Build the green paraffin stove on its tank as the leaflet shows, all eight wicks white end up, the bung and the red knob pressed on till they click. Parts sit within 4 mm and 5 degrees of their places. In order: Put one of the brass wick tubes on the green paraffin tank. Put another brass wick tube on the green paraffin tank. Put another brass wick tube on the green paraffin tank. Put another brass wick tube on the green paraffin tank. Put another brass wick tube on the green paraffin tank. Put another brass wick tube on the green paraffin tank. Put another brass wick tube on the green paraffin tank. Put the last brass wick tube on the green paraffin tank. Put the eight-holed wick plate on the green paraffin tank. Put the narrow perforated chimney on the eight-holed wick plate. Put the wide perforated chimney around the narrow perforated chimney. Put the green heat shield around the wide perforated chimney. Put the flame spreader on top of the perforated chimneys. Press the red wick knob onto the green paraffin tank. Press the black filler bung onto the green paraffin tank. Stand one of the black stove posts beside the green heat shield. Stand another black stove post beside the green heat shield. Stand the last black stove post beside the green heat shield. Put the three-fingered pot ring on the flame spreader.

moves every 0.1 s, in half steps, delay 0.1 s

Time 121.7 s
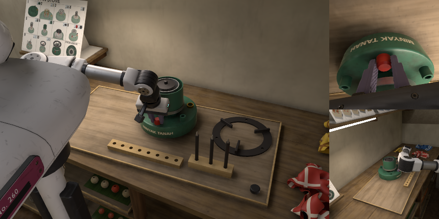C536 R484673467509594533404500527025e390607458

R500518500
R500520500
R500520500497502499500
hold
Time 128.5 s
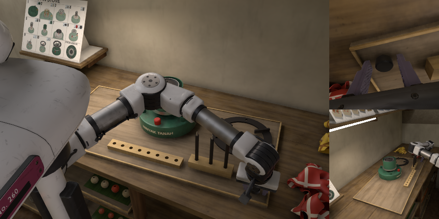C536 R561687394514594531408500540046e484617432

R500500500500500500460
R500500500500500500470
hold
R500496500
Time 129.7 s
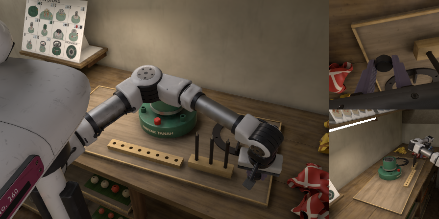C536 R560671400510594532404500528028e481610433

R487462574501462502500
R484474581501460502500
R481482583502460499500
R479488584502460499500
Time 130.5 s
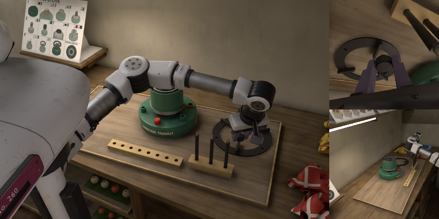C536 R552664433490594532404500471028e471607441

R467496579503460501500
R465496580500460500500
R464496578500460500500
R463498577500460500500
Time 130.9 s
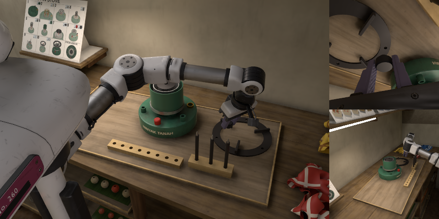C536 R545663450481594528417500445028e466607445

R461498573500460500500
R457498573500460500500
R456496572503460501500
R453496571503460501500
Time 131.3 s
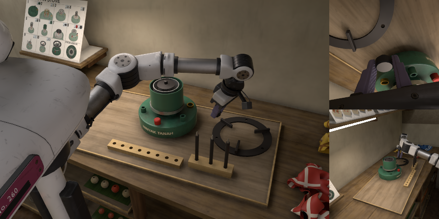C536 R537662465474594522436500423028e462608449

R452496569500460500500
R451498567500460500500
R451498567500460500500e482492508
R449500564501462502500e481492507
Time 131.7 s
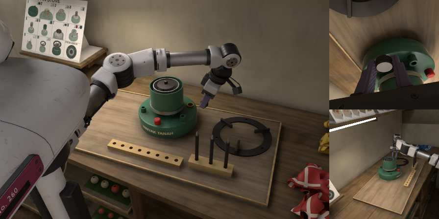C536 R527662480468594513461500408028e457608451

R451500559502464499500e481498511
R457508550502468499500
R466516538500476500500
R479524524500486500500
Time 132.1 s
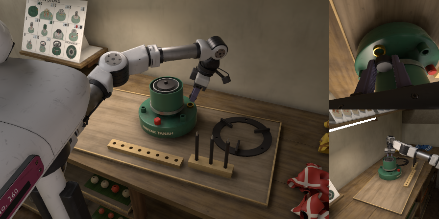C536 R519663490467594506482500402028e454608453

R492528509
R498522501
R502512499
R500506500
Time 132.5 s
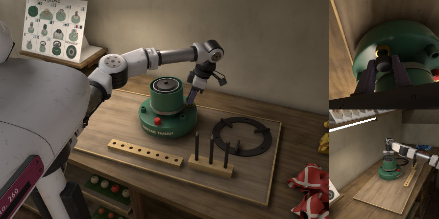C536 R517668492467594505486500401028e453611454

hold
hold
hold
R502502499
R502506499
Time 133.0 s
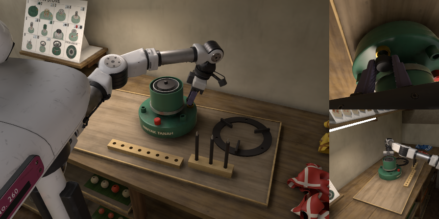C536 R517668491467594505486500401028e453611454

R502510499
R502512499
R500516500
R500518500
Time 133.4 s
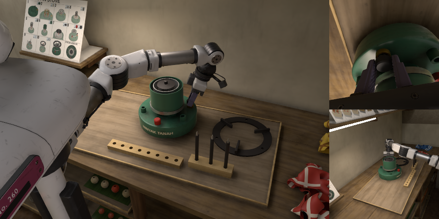C536 R517670491467594505486500401028e453612454

R500520500
R500524500498500501500
R499526498
R499526498
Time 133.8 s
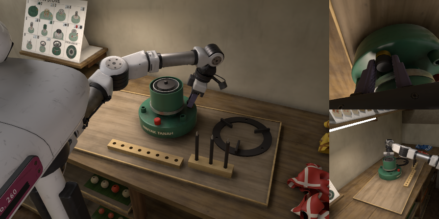C536 R517672491466594505486500401029e453613454

hold
hold
R500512500
R500504500
R500500500
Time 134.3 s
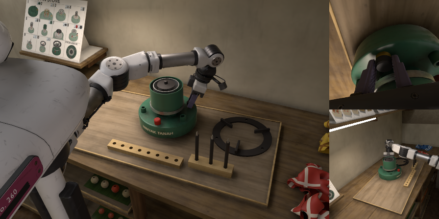C536 R517672491466594505486500401028e453613454

R499496498
hold
hold
R500496500500500500514
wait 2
